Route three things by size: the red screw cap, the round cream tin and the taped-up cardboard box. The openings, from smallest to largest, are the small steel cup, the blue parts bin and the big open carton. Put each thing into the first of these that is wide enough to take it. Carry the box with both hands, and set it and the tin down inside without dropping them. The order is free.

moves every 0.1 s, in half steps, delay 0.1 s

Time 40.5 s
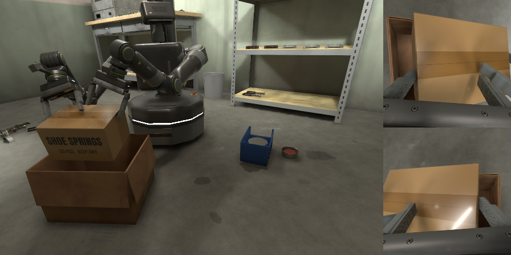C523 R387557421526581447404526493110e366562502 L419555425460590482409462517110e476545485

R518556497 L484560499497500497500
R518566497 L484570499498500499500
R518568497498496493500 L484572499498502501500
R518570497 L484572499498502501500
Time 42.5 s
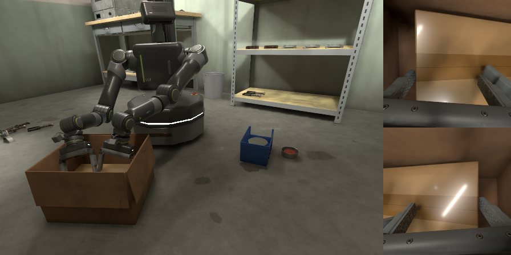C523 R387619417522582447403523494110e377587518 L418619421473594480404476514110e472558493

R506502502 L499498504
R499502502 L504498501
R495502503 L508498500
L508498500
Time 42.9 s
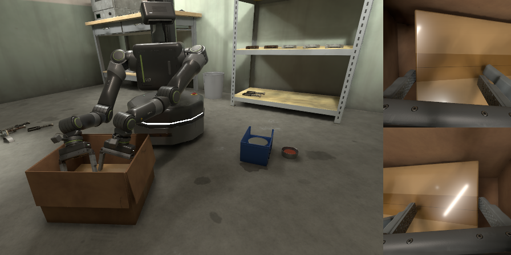C523 R386619417525581447403525493110e377587518 L419619421471593480405474515109e472560494

R498496501
L501496502
hold
hold
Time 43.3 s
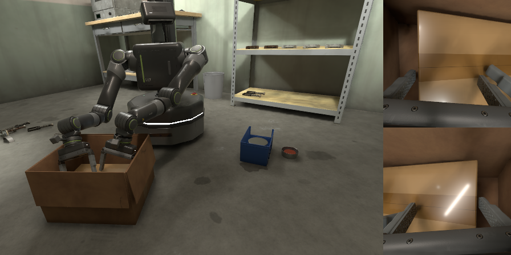C523 R386619417526581447404526493110e376586518 L420619421470593480405473515109e473561494

R500478500 L502480501
R500456500 L502458501
R500428500 L501432502
R500410500 L499414502
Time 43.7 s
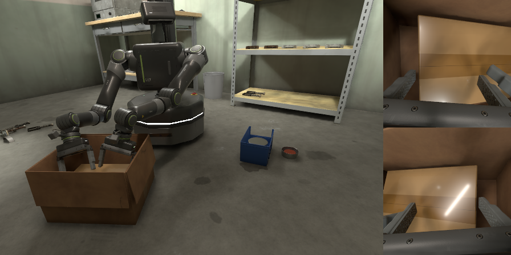C523 R386615417526581447404526493110e375585518 L420615420470593480405473516109e474562495

R500394500 L499400502
R498392501501500502460 L504396501498500499460
R484398499507504506460 L515398500497498495460
R461410497511506512460 L534408499495496490460
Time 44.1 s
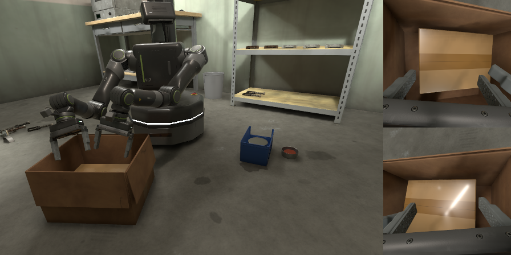C523 R385591417524582448403525494110e372579513 L420592421471593479405474516109e473559493

R434444491515510519500 L565440498490494483500
R414482488520514525460 L593478496488492476500
R411516483521512523467 L595516490489492474500
R420536481519510520500 L581540486490494476460
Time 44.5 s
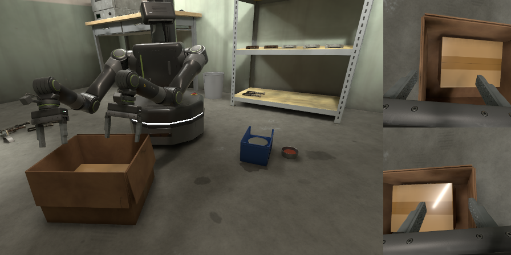C523 R370582415508590458401510504070e368567504 L436582420485594471401488512096e475561493

R442538483514508517500 L558542488492496483467
R466528488507506510500 L534528491495496490500
R485514496 L516514496
L506506500501500498500
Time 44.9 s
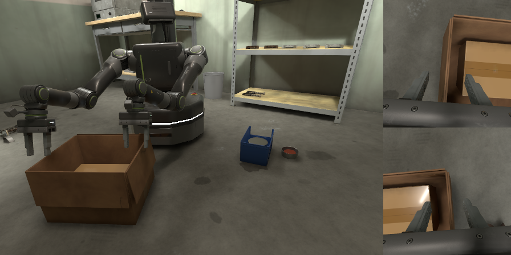C523 R358590412497594466400500510056e368559500 L446589417496594466400499509056e479567495

hold
hold
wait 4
R502496499
hold
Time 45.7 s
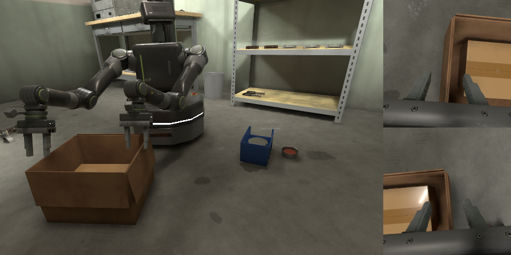C523 R358590412497594466400500510056e368559500 L447590417497594466400500510055e479567495

hold
hold
R501512496 L499510496
R500526492 L498526491
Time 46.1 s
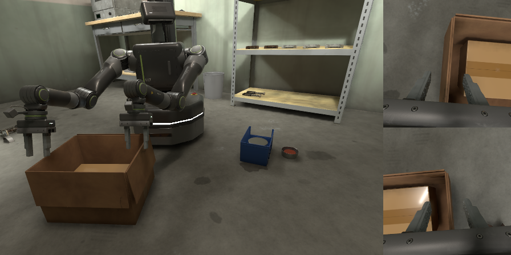C523 R358590411497594466400500510056e368559499 L446590417497594466400500510055e479567495

R500536487 L500538487
R498540485 L500542485
R498544485 L501544484
R498542485 L499544483
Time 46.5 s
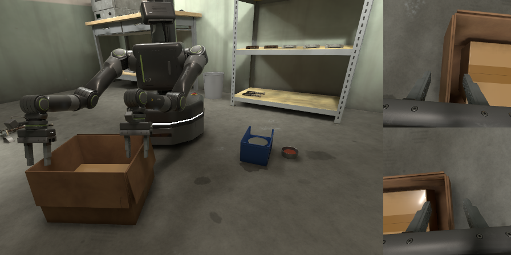C523 R358599408497594466400500510056e370558498 L446599414497594466400500510055e479568495

R500534487 L498536487
R500526492 L498526491
R501514496 L501514496
hold
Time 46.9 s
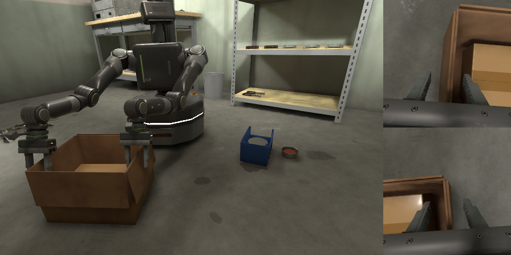C523 R358607405497594466400500510056e372556496 L446607411497594466400500510055e480567494

hold
R499496502500500500460 L499498502500500500460
R499496502500500500460 L499498502500500500460
R499496502500500500460 L499496502500500500460
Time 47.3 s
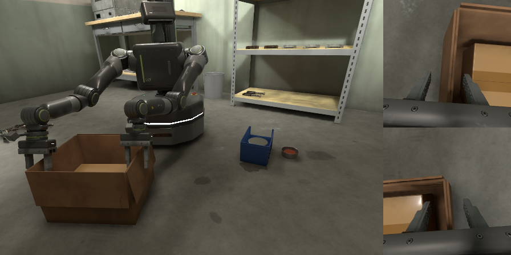C523 R358607405497594466400500510056e373555496 L446607411497594466400500510055e480567494

hold
R501498502499500502460
R501496502499500502462 L502498501499500502460
L502498501499500502465
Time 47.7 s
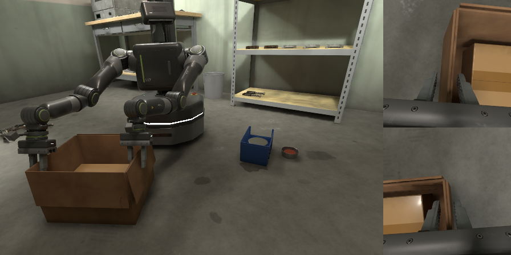C523 R358607405496594466400500510017e373555496 L446606411497594466400500510027e480566494

hold
hold
hold
L500498500
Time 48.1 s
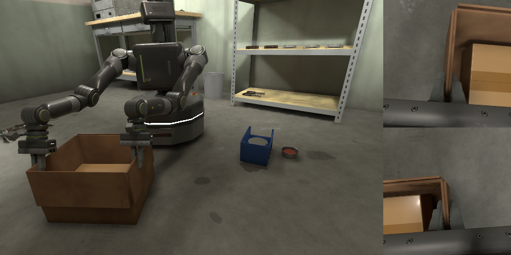C523 R358607405496594466400499510008e373556496 L446607411497594466400500509008e480567494

hold
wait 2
R509498511501504498500 L509498498499504502500
R518496524501508498500 L518498497499508502500
R526498533501512498500 L526498495499512502500
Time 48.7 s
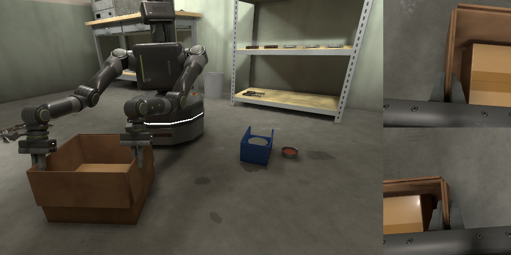C523 R358607406496594466401499511008e373557497 L446607411497594466401500510008e480567494

R531498538499514498500 L528498496499514502500
R534498541499514498500 L531498494499516502500
R534496541499514498500 L529498494499516502500
R534496541499514498500 L529498494499514502500
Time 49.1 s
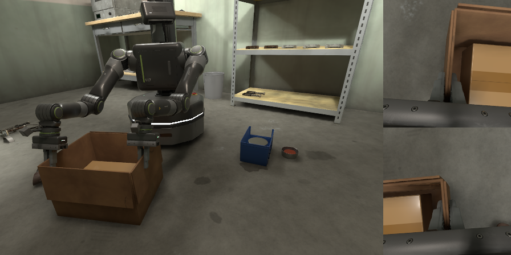C523 R364607414492594467402499521008e374569503 L452607410493594467402500521008e485569494

R534496541501514498500 L528498496499514502500
R536496542501514498500 L528498496499514502500
R536496542499514498500 L526498495499514502500
R538496542499514498500 L526498497499514502500
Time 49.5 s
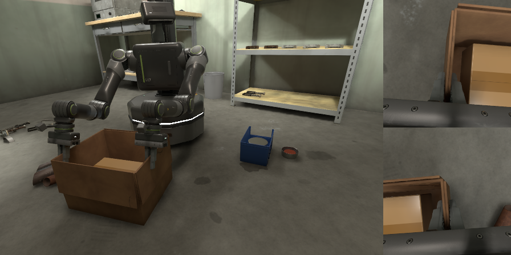C523 R371607422489594468405499531008e378578509 L458607409490594467405500530008e490571493

R538496540500514500500 L528498498499514502500
R538496540500514500500 L526498497501514502500
R538496540499514498500 L524498497501514502500
R540496541499514498500 L523498498502514501500
